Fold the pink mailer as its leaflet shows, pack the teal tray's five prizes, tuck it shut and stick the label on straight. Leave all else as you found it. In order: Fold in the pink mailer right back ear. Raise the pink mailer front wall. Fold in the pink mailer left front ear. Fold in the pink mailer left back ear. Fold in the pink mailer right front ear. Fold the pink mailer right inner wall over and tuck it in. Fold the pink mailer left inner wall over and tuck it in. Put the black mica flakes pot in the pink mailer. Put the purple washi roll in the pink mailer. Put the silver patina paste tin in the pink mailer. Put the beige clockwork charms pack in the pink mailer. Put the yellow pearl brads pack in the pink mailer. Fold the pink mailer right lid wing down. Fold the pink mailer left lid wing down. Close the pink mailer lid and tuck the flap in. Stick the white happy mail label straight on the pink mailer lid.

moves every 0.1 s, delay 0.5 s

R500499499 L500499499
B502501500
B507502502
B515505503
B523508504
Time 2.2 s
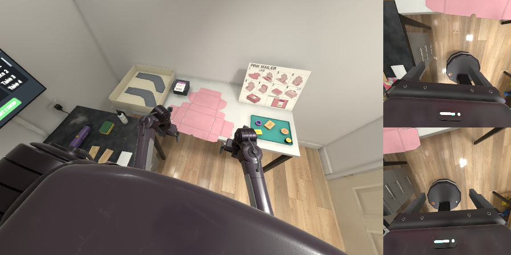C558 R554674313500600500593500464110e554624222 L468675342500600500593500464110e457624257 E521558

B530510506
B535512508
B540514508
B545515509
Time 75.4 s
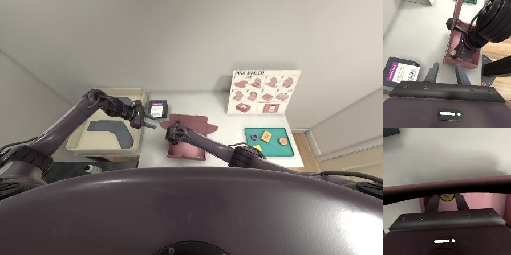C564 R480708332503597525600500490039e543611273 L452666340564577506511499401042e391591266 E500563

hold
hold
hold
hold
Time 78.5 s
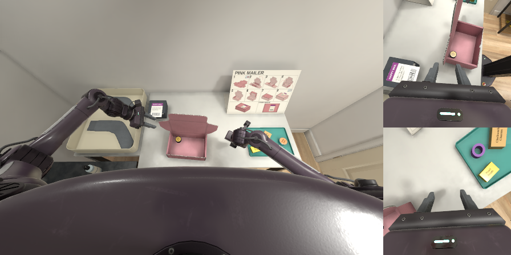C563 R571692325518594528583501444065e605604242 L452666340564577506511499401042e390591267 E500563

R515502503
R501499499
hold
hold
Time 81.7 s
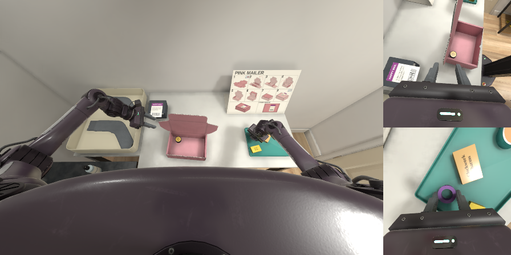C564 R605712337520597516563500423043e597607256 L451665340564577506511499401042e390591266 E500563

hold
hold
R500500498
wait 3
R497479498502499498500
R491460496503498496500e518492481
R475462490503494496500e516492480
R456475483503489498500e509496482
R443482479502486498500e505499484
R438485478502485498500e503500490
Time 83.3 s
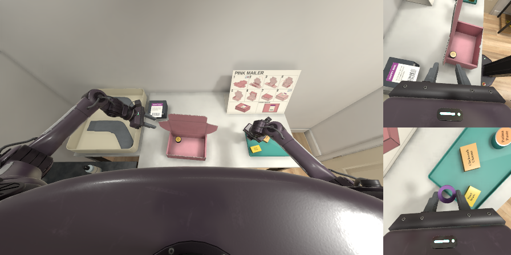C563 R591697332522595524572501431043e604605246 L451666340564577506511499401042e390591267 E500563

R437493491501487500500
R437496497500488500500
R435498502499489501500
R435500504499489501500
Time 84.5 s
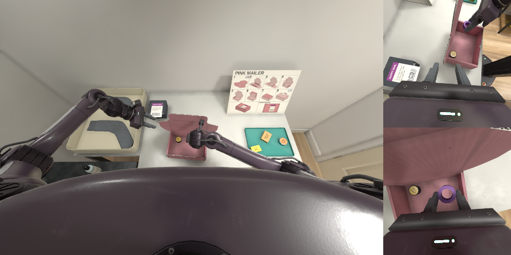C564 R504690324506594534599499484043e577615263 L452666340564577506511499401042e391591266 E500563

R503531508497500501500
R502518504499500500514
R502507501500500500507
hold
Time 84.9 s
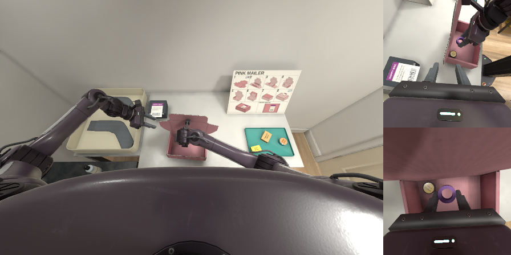C564 R494700328504595529599499490043e566616267 L452666340564577506511499401042e391591267 E500563

hold
hold
hold
hold
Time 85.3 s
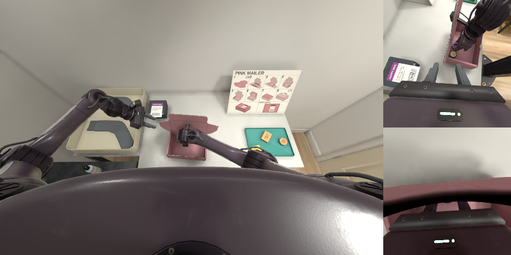C564 R494712331503597525600500490043e556615270 L452666340564577506511499401042e391591266 E500563

hold
hold
hold
R502499499
hold
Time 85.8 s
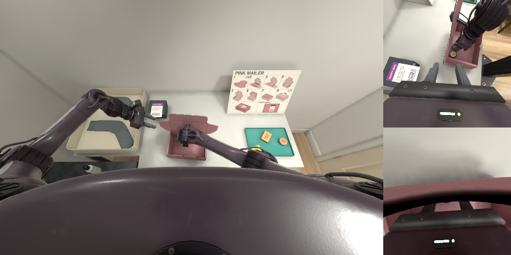C564 R495712331503597526600500490050e556615270 L452666340564577506511499401042e391591266 E500563

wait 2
R500475493503500500500e517501498
R501452486506501500500e532502493
R509450484506502499500
R521459486505503499505
R540474489503506499500
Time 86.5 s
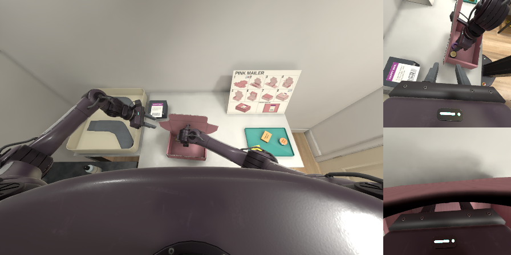C564 R495712331503597526600500490050e556615270 L452666340564577506511499401042e391591266 E500563

R558488491502509499510
R568495492502511500500
R572497492501511500512e545488476
R571497492501511499500
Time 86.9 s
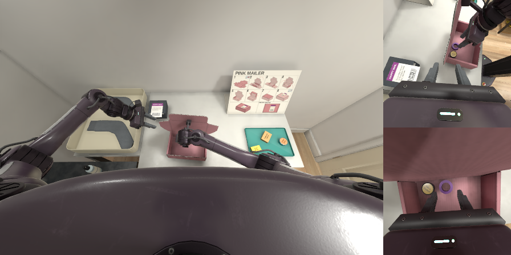C564 R497695326504595532599500489050e572615265 L452666340564577506511499401042e391591266 E500563

R570498493501511499500
R569500495501511500500
R569502498501510500500e528481479
R568504500500510500500e523482485
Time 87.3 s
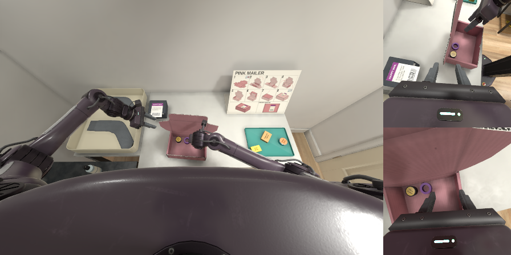C564 R522689322509593535597500475064e592612254 L452666340564577506511499401042e391591267 E500563

R568506502499510500500e518483488
R568507503499510500500e515484491
R567507504500510500500e514486494
R566507504500509500500e512487497
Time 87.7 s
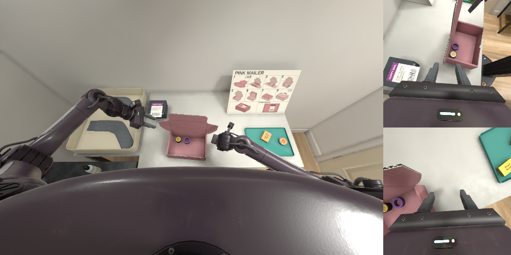C563 R552689320514593534592500460064e606603243 L452665340564577506511499401042e390591267 E500563

R566507503499509500500
R567506503499510500500
R566507503500510500500
R566506504500509500500
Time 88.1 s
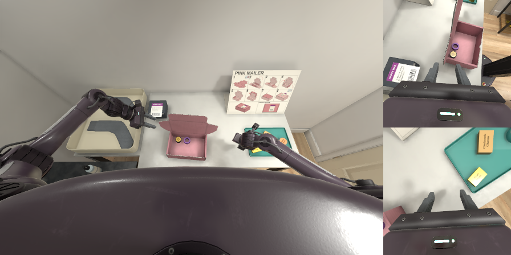C563 R578691320518593531585500448064e612598239 L452666340564577506511499401042e390591267 E500563

R566506504500509500500
R566506504499509500500e498501517
R561506503499509500500e496503521
R538503502500506500500e496503515
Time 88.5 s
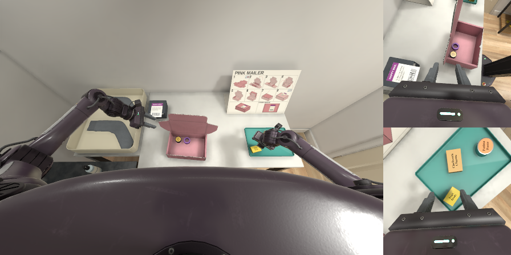C563 R611695322523594527576500435064e617592238 L451666340564577506511499401042e390591267 E500563

R511500499
hold
hold
hold
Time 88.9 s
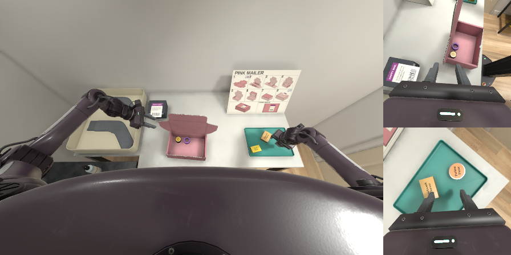C563 R640698324526594522566500425064e616592244 L451665340564577506511499401042e390591267 E500563

hold
R499500500
hold
hold
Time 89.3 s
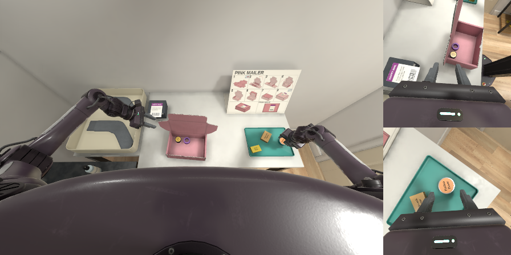C564 R646699324526594522563500423064e616592245 L451665340564577506511499401042e390591266 E500563

hold
R504517504
R510536508
R507533508
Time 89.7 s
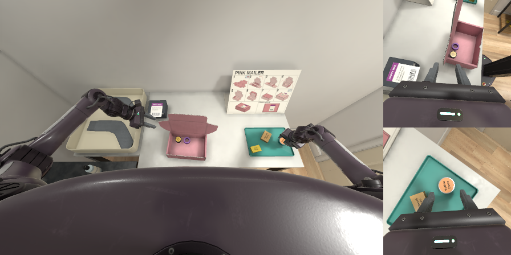C564 R646699324526594522563500423064e616592245 L451665340564577506511499401042e390591267 E500563

R504517505
R501506501
hold
R500500497
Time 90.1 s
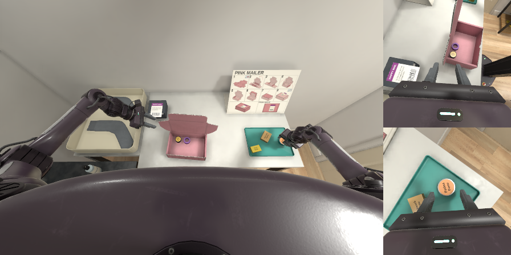C563 R648707327526594521563500423064e611597252 L451665340564577506511499401042e390591267 E500563

R500500498500500500460
R500500498500500500460
R500500498500500500460
R500500499500500500460
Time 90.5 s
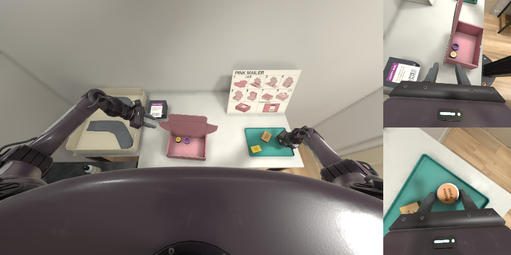C564 R649712328526594522563500423064e607599257 L451665340564577506511499401042e390591266 E500563

R500500498500500500490
R500500498500500500490
R500500498500500500490
hold
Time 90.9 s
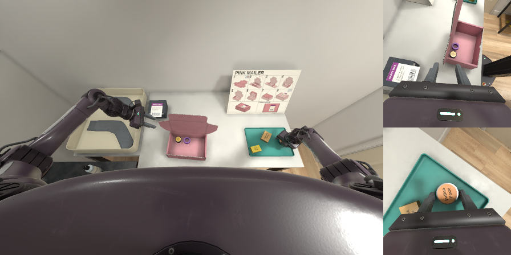C563 R650712328526594522564500423051e607599257 L452665340564577506511499401042e390591267 E500563

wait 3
R496479498499500501500
R489460497498499502500
R469462496499496502500
R446477494500493501500e513489477
R433486493501491499500
R428489493501490499500
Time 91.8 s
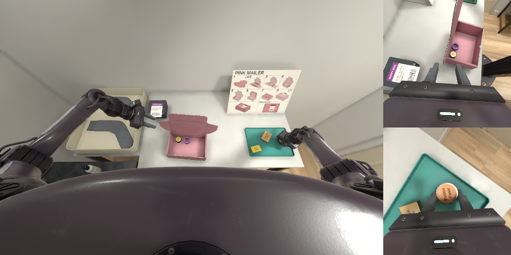C564 R649711327526594521564500423050e607599257 L451665340564577506511499401042e390591266 E500563

R427491492501490500500
R429491493501490500500
R429491492501490499500e494508499
R430491492502490499500e492510502
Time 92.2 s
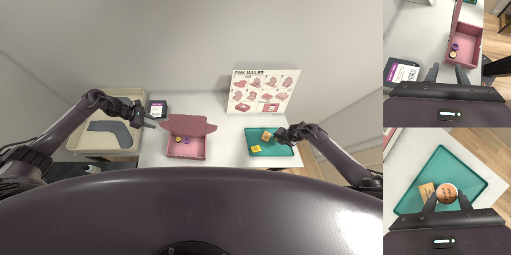C563 R629697326523595523570500429050e616592243 L451665340564577506511499401042e390591267 E500563

R429491493502490500500e488514503
R429491493501491500500e484517506
R430491493501490499500e482517510
R430492494501490499500e480518514
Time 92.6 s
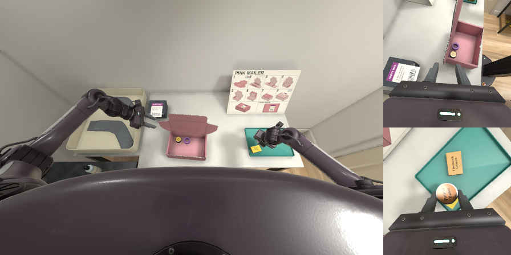C563 R597694323520594527580500441050e615594239 L452665340564577506511499401042e390591267 E500563

R430494496501489500500e476519518
R431496499500488500500e472519522
R432499502499486501500e467518525
R432500504499486501500
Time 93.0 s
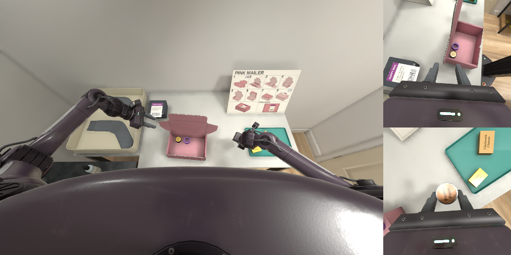C563 R566690321517593532588500453050e609601241 L451665340564577506511499401042e390591267 E500563

R434502505499486501500
R441507505499487501500
R459519507499491501500
R478531509499495500500
